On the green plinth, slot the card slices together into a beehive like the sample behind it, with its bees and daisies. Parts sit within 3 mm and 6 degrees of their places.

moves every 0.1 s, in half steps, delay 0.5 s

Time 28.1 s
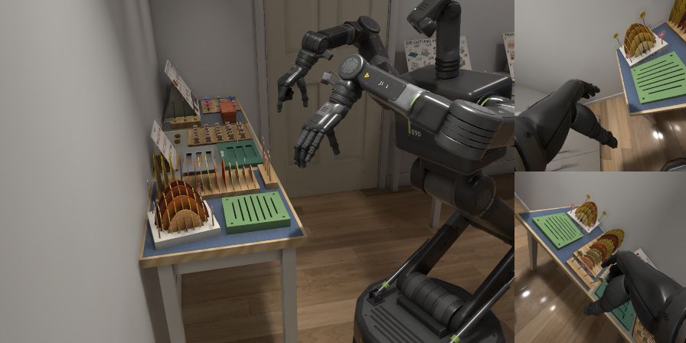C524 R522598603500600500411500454059t515496624i516596625m506543574r490541566l479539560e596548672 L531602497500600500589500546096t515512623i521394624m504394625r487393622l472396602e597572446

Rt500510500i500488500 L586500428
Rt500509500i500489500 L586498426
Rt500509500 L586498426
Rt500510500i500495500 L586500426
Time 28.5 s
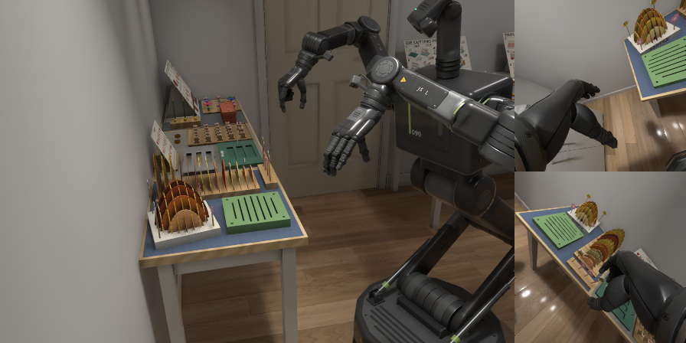C524 R522598603500600500411500454035t515511624i516579625m506543574r490540566l479539560e596548672 L548602482500600500589500546096t515512623i521394624m504394625r487393622l472396602e613574433

Rt500503499i500496499 L584500425e633516493
Rt501513496i502484495m500500498r500500498l500500498 L582498427e633514505
Rt500503500i500499500m500500501r500499500l500499500 L570498437
Rt500506499i500496499m501500500r500500499l500500499 L553500452
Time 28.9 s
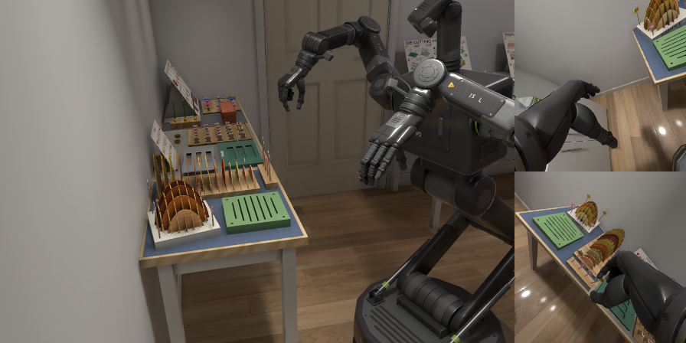C524 R522598603500600500411500454015t515524624i516565625m506543574r490540566l479539560e596548672 L566602467500600500589500546096t515512623i521394624m504394625r487393622l472396602e636578423

Rt501514495i502489495m500500498r500501498l500500498 L531500473
Rt500498501i500503501m500500501r500500501l500500501 L512498488
Rt500503499i500498499m500500499r500500499l501500500
Rt499493503i498509503m500500502r500500502l500500502
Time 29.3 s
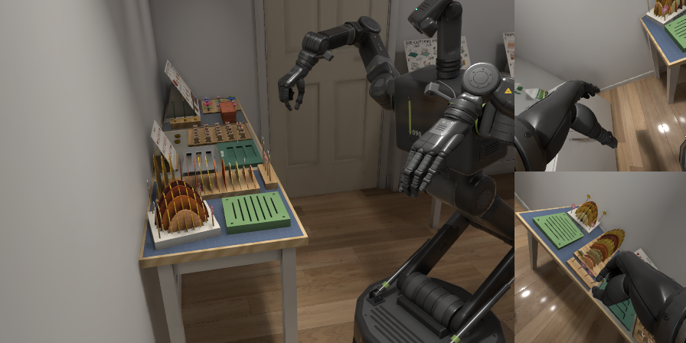C524 R522598603500600500411500454000t516535623i517553623m506543573r490540565l479539559e596549672 L584602452500600500589500546096t515512623i521394624m504394625r487393622l472396602e664582421

Rt500495502l500500501
Ri499507502l500500501
hold
hold
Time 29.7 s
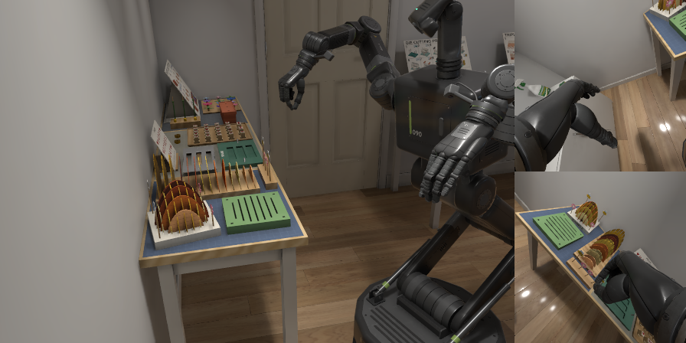C524 R522598603500600500411500454000t516538623i517553623m506543573r490540565l478539558e596548672 L590602447500600500589500546096t515512623i521394624m504394625r487393622l472396602e676584424

L498498498
hold
L498500500
hold
B501501500
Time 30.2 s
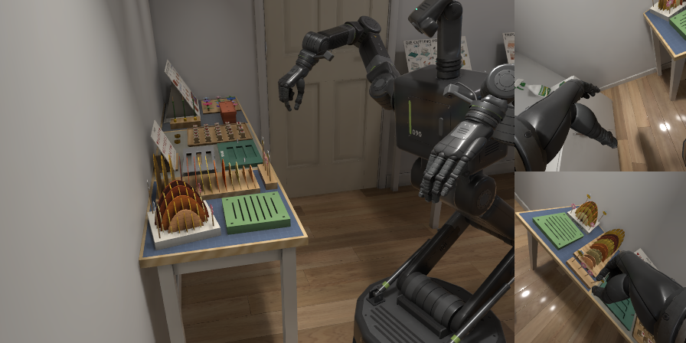C524 R522598603500600500411500454004t515533625i516560625m506543575r490540566l478539560e596548672 L590602447500600500589500546096t515512623i521394624m504394625r487393622l472396602e676584424

B509506502
B522514506
B533522509
B537525510
L496504489 B532522508
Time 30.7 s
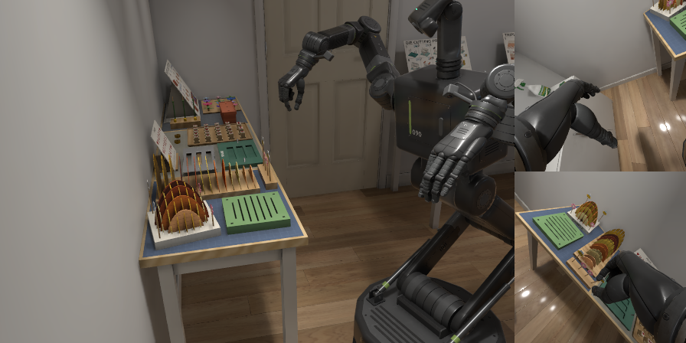C524 R522598603500600500411500454004t515533625i516560625m506543575r490540566l479539560e596548672 L590602447500600500589500546096t515512623i521394624m504394625r487393622l472396602e676584423

B521514505
hold
hold
hold
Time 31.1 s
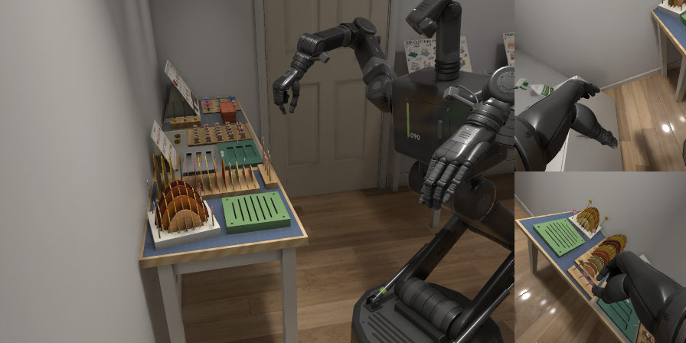C524 R515598590500600500412500452004t515533625i516560625m506543575r490540566l479539560e589548663 L586602436500600500588500548096t515512623i521394624m504394625r487393622l472396602e673584416

hold
hold
hold
hold
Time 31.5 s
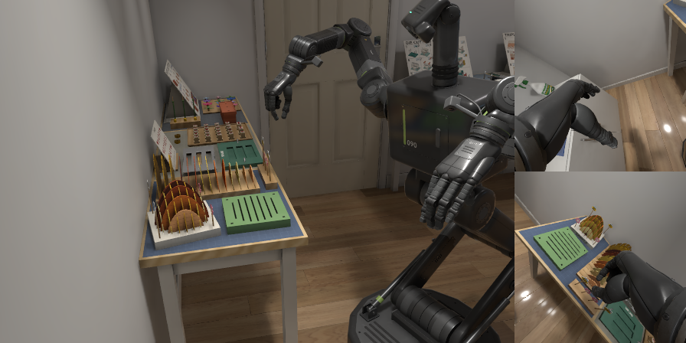C524 R510598579500600500413500451004t515533625i516560625m506543575r490540566l479539560e583549652 L583603426500600500587499549096t515512623i521394624m504394625r487393622l472396602e670584406

hold
hold
hold
hold
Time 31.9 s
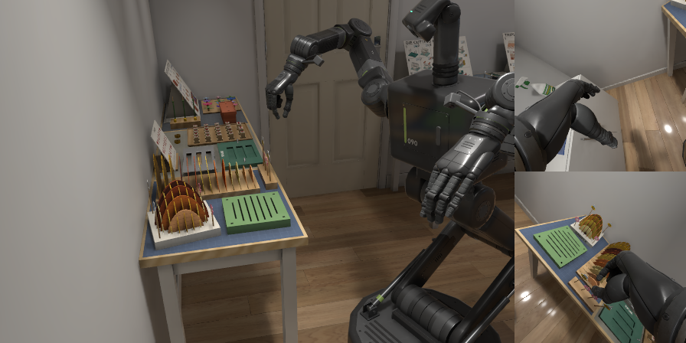C524 R511598581500600500413500451004t515533625i516560625m506543575r490540566l479539560e583548653 L583602427500600500587500549096t515512623i521394624m504394625r487393622l472396602e670584407

R490496500494504499500
R466492506480512499500e489528514
R436490515464522498500e477554524
R415494522454530496500e467572529
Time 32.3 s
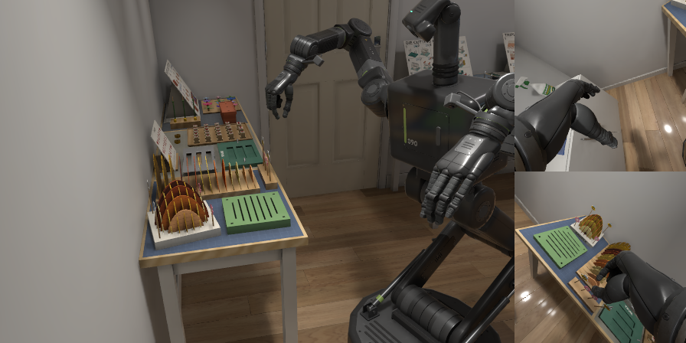C524 R511598581500600500413500451004t515533625i516560625m506543575r490540566l479539560e583548653 L583602427500600500587500549096t515512623i521394624m504394625r487393622l472396602e670584406

R411500523452530494500e461572524
R426504517460524495500e467558515
R456504509478514496500e479532506
R484502501492506499500e491514503
hold
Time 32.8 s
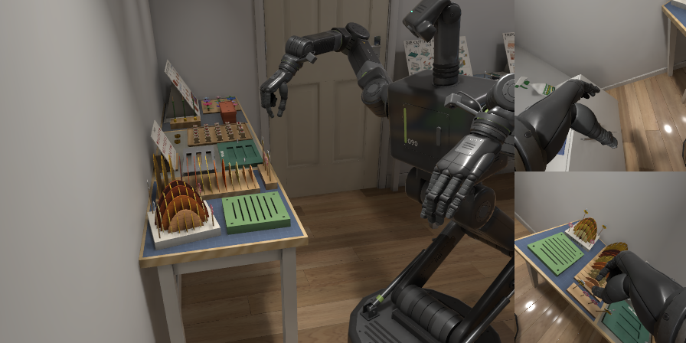C524 R505597582500599486409495459004t515533625i516560625m506543575r490540566l479539560e581554655 L584602427500600500587500549096t515512623i521394624m504394625r487393622l472396602e670584406

hold
hold
R486518500509506506500
R472538499518512513500
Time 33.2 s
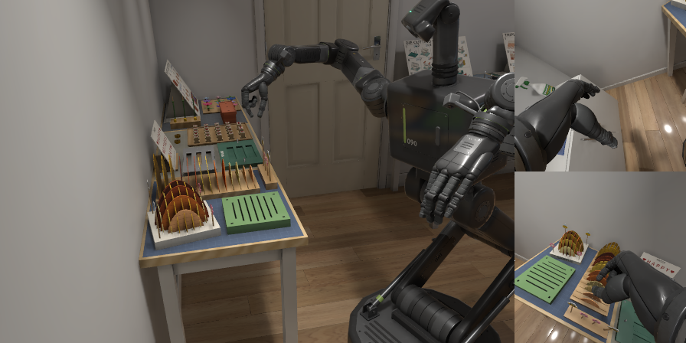C524 R490597584500592460403490477004t515533625i516560625m506543575r490540566l479539560e574566659 L583602427500600500587500549096t515512623i521394624m504394625r487393622l472396602e670584406

R464554496524516516500
R460560497527518519500
R458566497529520521500
R458570499527520521500
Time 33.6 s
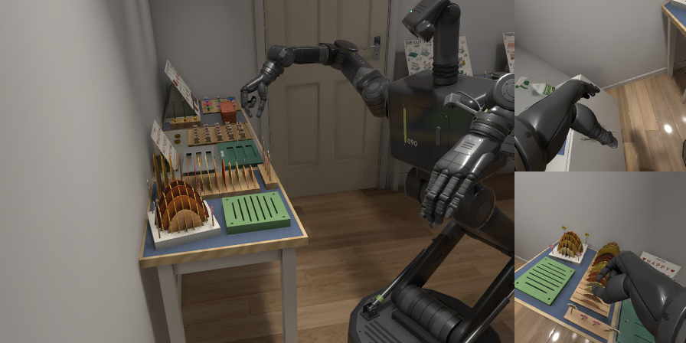C524 R489597584500591459403490477004t515533625i516560625m506543575r490540566l479539560e574566659 L583602427500600500587500549096t515512623i521394624m504394625r487393622l472396602e670584406

R460578499525518521500
R464584500523514518500
R478574498514510511500
R490558498507506505500
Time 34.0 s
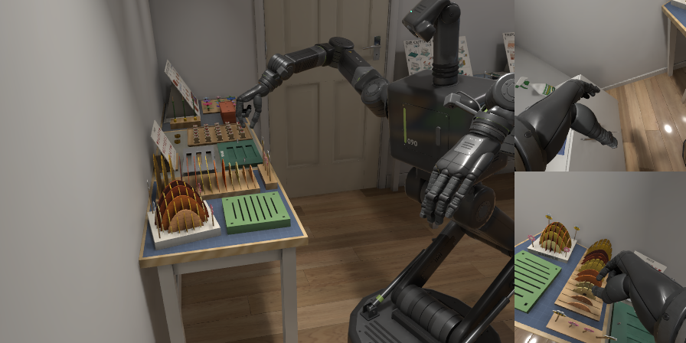C524 R482608585487596475403483485004t515533625i516560625m506543575r490540566l479539560e568563656 L583602427500600500587500549096t515512623i521394624m504394625r487393622l472396602e670584406

R498530500
hold
R500498500
hold
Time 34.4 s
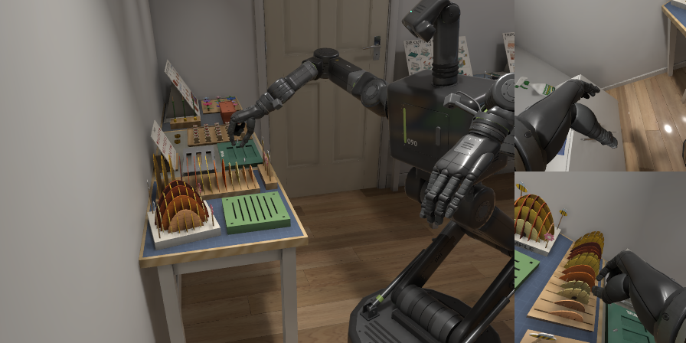C524 R473624585471596495405471493004t515533625i516560625m506543575r490540566l479539560e556574654 L583602427500600500587500549096t515512623i521394624m504394625r487393622l472396602e670584406

hold
hold
hold
hold
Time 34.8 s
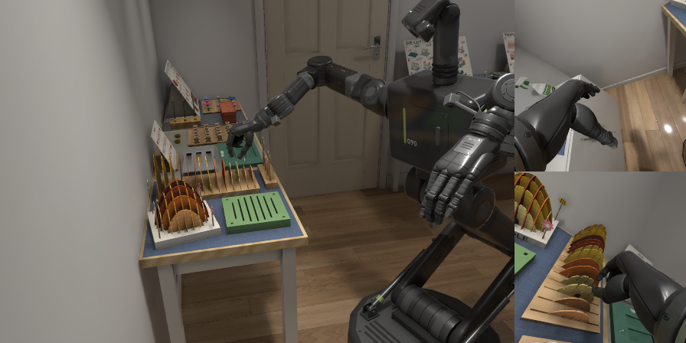C524 R472632585469595498405469495004t515533625i516560625m506543575r490540566l479539560e552579653 L583602427500600500587500549096t515512623i521394624m504394625r487393622l472396602e670584406

hold
hold
hold
R500496500
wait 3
R502512500
R502524500500498500500
R502526500
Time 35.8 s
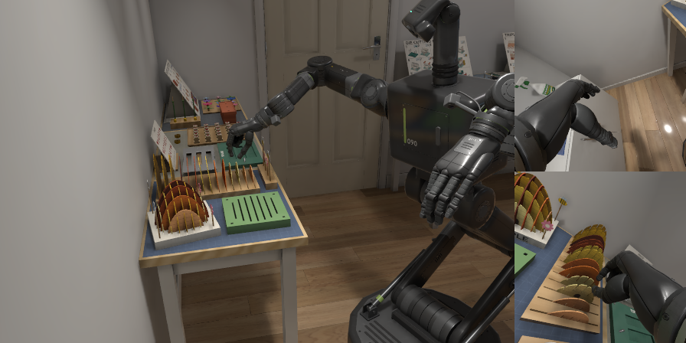C524 R472632585469595498405469495004t515533625i516560625m506543575r490540566l479539560e552579653 L583602427500600500587500549096t515512623i521394624m504394625r487393622l472396602e670584406

R500520500
R500520500
R500518498
R500510498
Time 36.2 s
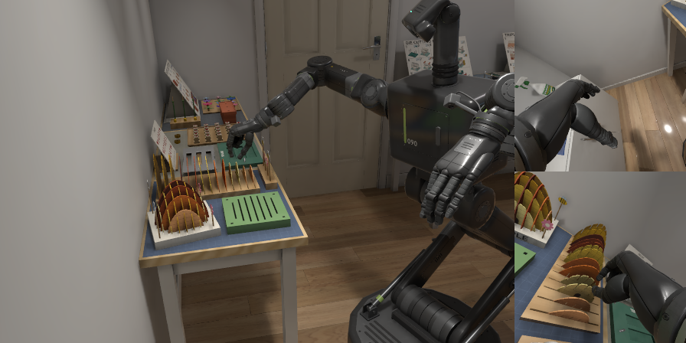C524 R472634585469595498405469495004t515533625i516560625m506543575r490540566l479539560e552579653 L583602427500600500587500549096t515512623i521394624m504394625r487393622l472396602e670584406

hold
hold
R502498500t500504500i500498501
Rt499506500i500496501
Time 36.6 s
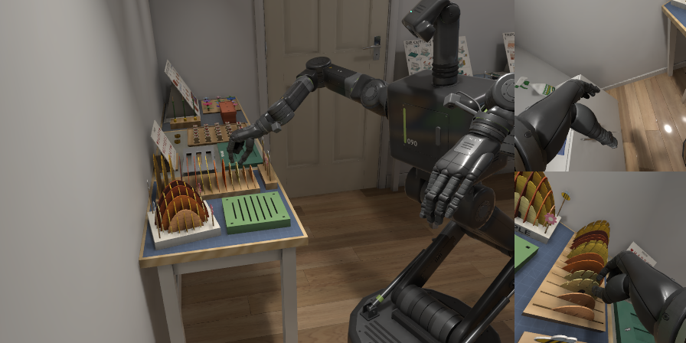C524 R472638585469595498405469494004t515533625i516560625m506543575r490540566l479539560e551580653 L583602427500600500587500549096t515512623i521394624m504394625r487393622l472396602e670584406

Rt499506500i500495500
Rt500506499i501492499
R500498500500500498500t500503499i501495499
R496492499502502488500t501506498i501493498m500500499r500500499l500500499
R494484501502502476500t501510496i502490496m500500497r500500497l501500497
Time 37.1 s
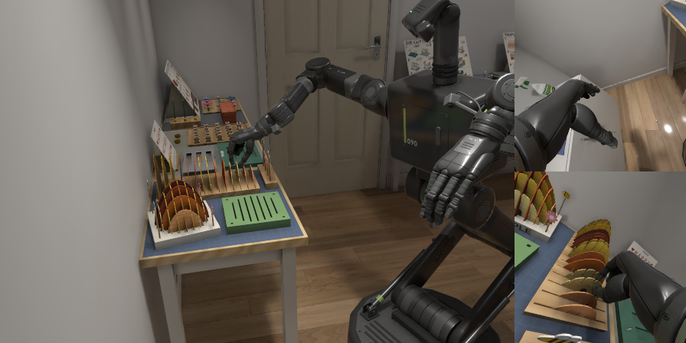C524 R472639585469595498405469494002t515535625i516560626m506543575r490540566l479539560e551580653 L583602427500600500587500549096t515512623i521394624m504394625r487393622l472396602e670584406

R494476499501500472500t501514495i502488495
R496470499501500474500m500500497r500500497l501501497
R498464498501500484500m500500497r500500497l501501497
R500462498t502512496m500500497
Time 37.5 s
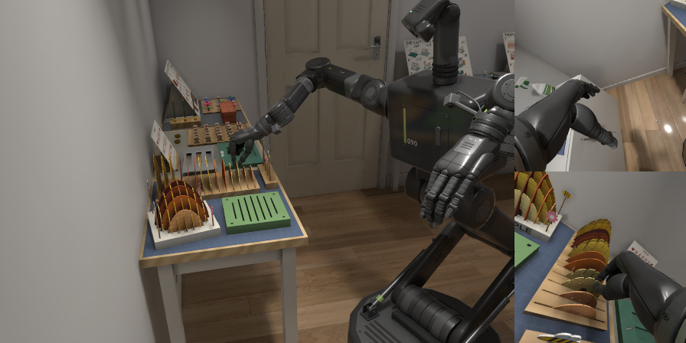C524 R472639586470596498405470494000t515539624i516554626m506543575r490540566l479539560e551580653 L583602427500600500587500549096t515512623i521394624m504394625r487393622l472396602e670584406

R502476500m500500497r500500497l500500498
R502490500
Rm500500497r500501497l500500498
hold
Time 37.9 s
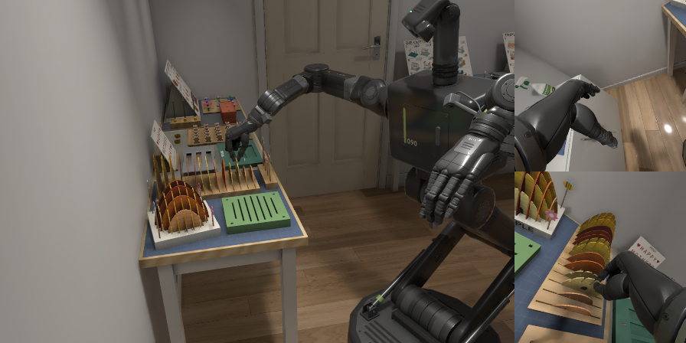C524 R472634585489599499401488494000t515541624i516553625m506544571r490540563l479540556e549585652 L583602427500600500587500549096t515512623i521394624m504394625r487393622l472396602e670584406

R500494498m500500497r500501498l500501498
R503476494
R509458485m500501498r500501498
R521452463500500502500
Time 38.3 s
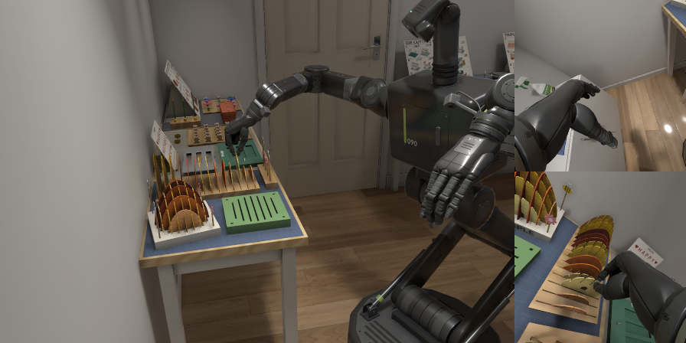C524 R472631585490599500401490494000t515541624i516553625m506544568r490540560l479540554e548586652 L583602427500600500587500549096t515512623i521394624m504394625r487393622l472396602e670584406

R535456439500502502500
R544470420500502502500
R548486411499502504500e432578433
R551496407e431568419
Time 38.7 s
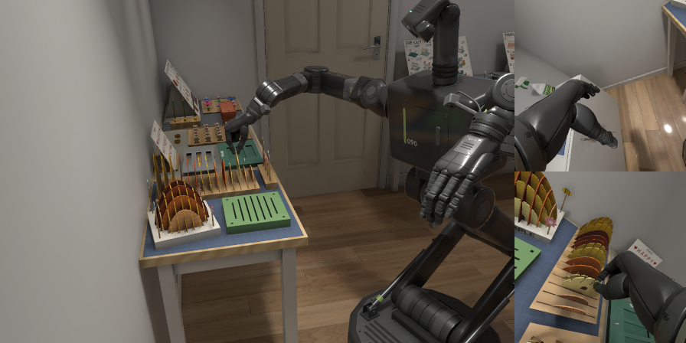C524 R472628585489599500401489494000t515541624i516553625m506544565r490541557l478541552e548586651 L583602427500600500587500549096t515512623i521394624m504394625r487393622l472396602e670584406

R551496405501502504500e431560409
R551496405e432540401
R551498407500502502500e439508408
R552504410500502502500e445488411
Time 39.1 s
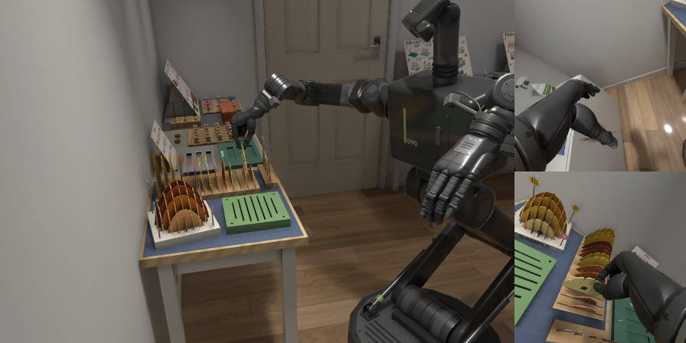C524 R480620572488599499401488495000t515541624i516553625m506545564r490542556l478541551e540597645 L583602427500600500587500549096t515512623i521394624m504394625r487393622l472396602e670584406

R550512413500502502500e451470420
R541530428500500502500e466472439
R532546447500500502500e479482458
R519554471e491492482
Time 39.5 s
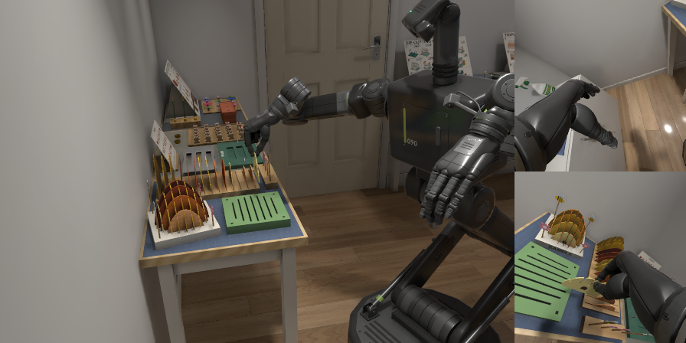C524 R490620552485599499401485497000t515541624i516553625m506545564r490542556l478541551e526609627 L583602427500600500587500549096t515512623i521394624m504394625r487393622l472396602e670584406

R510548490e498494500
R502526498498500500500e501496506
R502508502
hold
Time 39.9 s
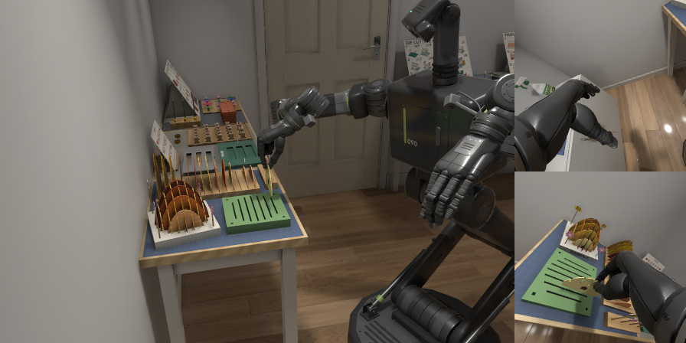C524 R499624535483599500402483498000t515541624i516553625m506545564r490542556l478541551e516605611 L583602427500600500587500549096t515512623i521394624m504394625r487393622l472396602e670584406

hold
hold
hold
hold
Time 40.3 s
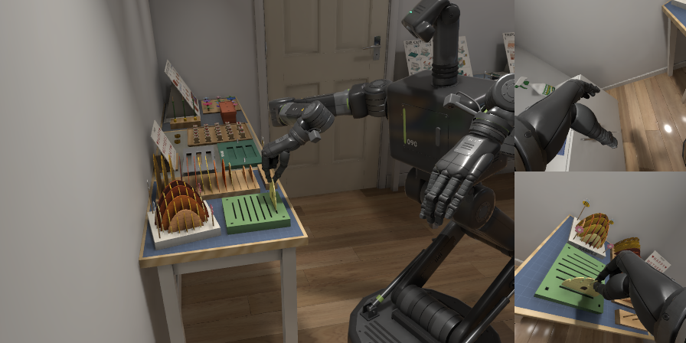C524 R501632532483598499402483498000t515541624i516553625m506545564r490542556l478541551e515604608 L583602427500600500587500549096t515512623i521394624m504394625r487393622l472396602e670584406

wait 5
R501500504
R503502505
R504506503498500498500
R502508500
R500508502500500500500
R500508502
R502510500
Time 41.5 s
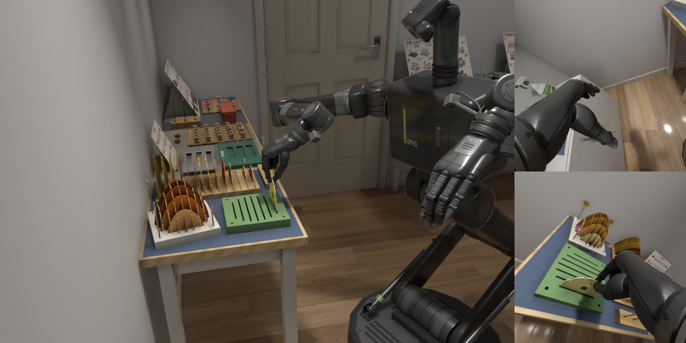C524 R501632533483598499402483498000t515541624i516553625m506545564r490542556l478541551e515604609 L583602427500600500587500549096t515512623i521394624m504394625r487393622l472396602e670584406

R502514500
R500518500
R500518502
hold
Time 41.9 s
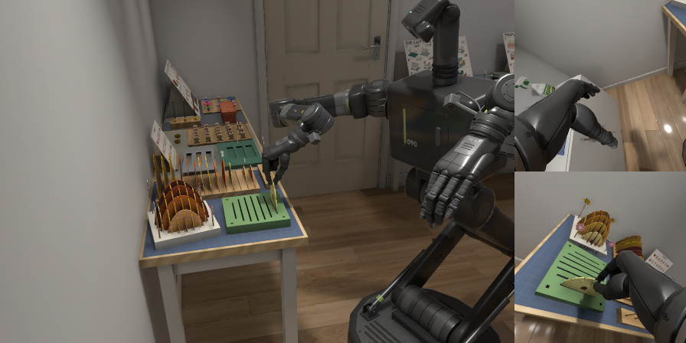C524 R501634533483599499401483498000t515541624i516553625m506545564r490542556l478541551e515605609 L583602427500600500587500549096t515512623i521394624m504394625r487393622l472396602e670584406

R502502502
hold
hold
Rt502506498i501494498
